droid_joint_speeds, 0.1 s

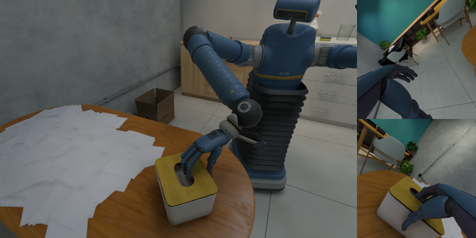R joints -55 140 47 79 60 -76 112, 949 -519 87, 20 -21 -96, 38 -88 27, 52, tips 15 12 145, 23 79 142, 6 78 142, -11 81 138. L joints 108 10 -64 70 57 -98 51, 882 -70 373, 0 0 -100, -100 0 0, 116, tips 15 27 139, 23 -111 142, 6 -111 142, -10 -112 137. Torso joints 237. Camera 1361 -536 537, -85 -11 -52, -11 99 -2

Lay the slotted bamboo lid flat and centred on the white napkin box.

[0.00, 0.00, 0.00, 0.00, 0.00, 0.00, 0.00, 0.68, -0.021, 0.003, -0.002, 0.000, 0.000, 0.000, 0.000, 0.000, 0.000, 0.000, 0.000, 0.000, 0.00, 0.00, 0.00, 0.00, 0.00, 0.00, 0.00, 0.00, 0.000, 0.000, 0.000, 0.000, 0.000, 0.000, 0.000, 0.000, 0.000, 0.000, 0.000, 0.000, 0.000]
